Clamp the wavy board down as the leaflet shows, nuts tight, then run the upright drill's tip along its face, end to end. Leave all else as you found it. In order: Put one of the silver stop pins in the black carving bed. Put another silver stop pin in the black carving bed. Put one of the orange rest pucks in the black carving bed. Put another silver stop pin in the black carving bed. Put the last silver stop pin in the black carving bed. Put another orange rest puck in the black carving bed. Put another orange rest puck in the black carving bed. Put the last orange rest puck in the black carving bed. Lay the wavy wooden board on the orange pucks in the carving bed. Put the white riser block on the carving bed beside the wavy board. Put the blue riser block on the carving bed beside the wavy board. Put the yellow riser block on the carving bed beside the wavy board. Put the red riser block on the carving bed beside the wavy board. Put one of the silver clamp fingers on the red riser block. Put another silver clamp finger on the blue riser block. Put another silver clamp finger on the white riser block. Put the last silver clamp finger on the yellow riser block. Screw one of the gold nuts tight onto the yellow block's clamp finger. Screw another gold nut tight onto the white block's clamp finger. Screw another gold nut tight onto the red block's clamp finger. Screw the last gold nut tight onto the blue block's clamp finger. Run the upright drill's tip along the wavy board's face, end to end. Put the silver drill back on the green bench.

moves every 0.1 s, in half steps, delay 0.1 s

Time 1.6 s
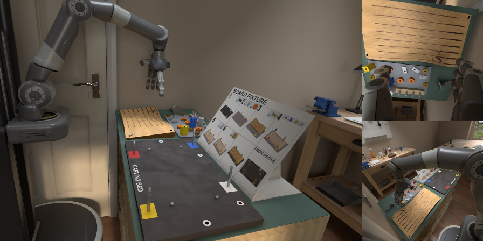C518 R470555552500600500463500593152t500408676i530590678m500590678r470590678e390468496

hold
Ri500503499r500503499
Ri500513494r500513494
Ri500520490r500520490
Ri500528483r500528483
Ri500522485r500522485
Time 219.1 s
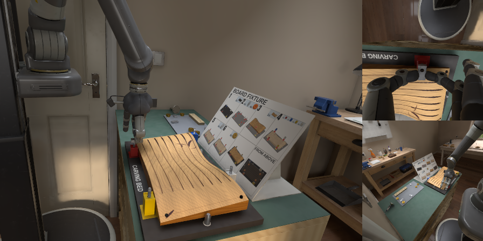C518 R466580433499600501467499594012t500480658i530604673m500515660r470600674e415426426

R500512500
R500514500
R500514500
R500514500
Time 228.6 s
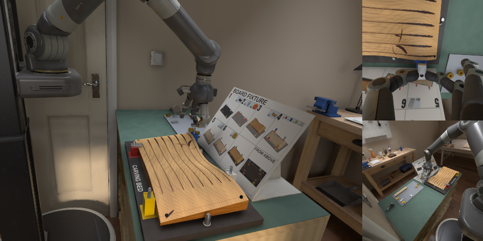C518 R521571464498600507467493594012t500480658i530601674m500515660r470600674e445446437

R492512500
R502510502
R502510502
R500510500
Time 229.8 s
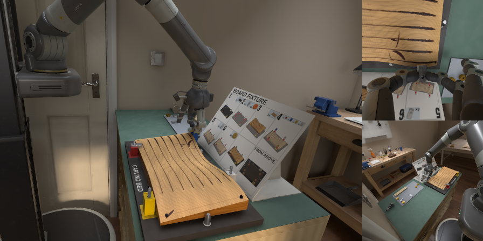C518 R519576463498600507468493594013t500480656i530600674m500517658r470600674e446447436

hold
hold
hold
R502512500
R502504500
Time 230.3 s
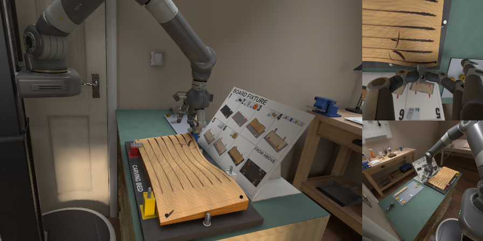C518 R519576463498600507467493594013t500480656i530600674m500517658r470600674e446447436

R500498502
R500494502
R500492502
R500486502
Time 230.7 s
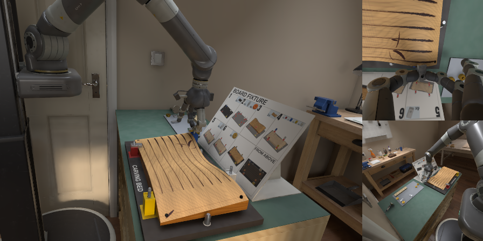C518 R519575464498600507468493594012t500480658i530600674m500516660r470600674e445447436

R500482500
R500480500m500493496
R500486500
hold
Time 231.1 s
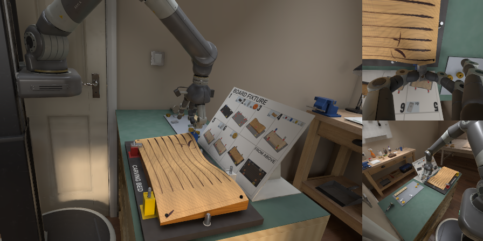C518 R519571464498600507468493594012t500480658i530601674m500516661r470600674e444445436

hold
hold
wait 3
R491488508
R480480521502500502500
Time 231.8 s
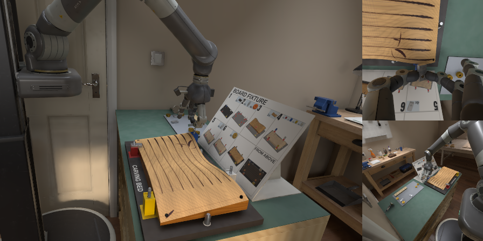C518 R519571464498600507468493594012t500480658i530600674m500516661r470600674e444444436

R464484542506500501500
R451494557509500502500
R446500564507500505500
R444500567509500504500
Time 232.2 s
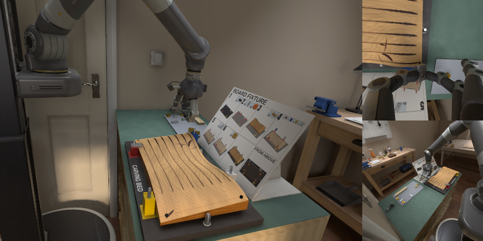C518 R510568474496599511468488594012t500480658i530600674m500516661r470600674e440440438

R442500567509500502500
R442500565509500502500e486486503
R442500565509500504500
R444502565509500504500
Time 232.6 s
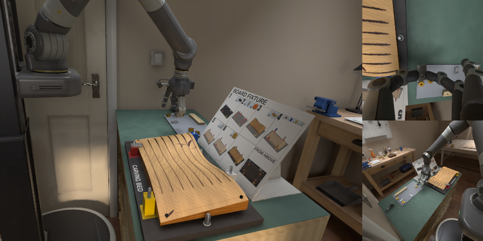C518 R497568489495598517468482593012t500480658i530600674m500516661r470600674e437436440

R447514560509500504500
R454530553509500502500
R474556532
R490578512502500502500
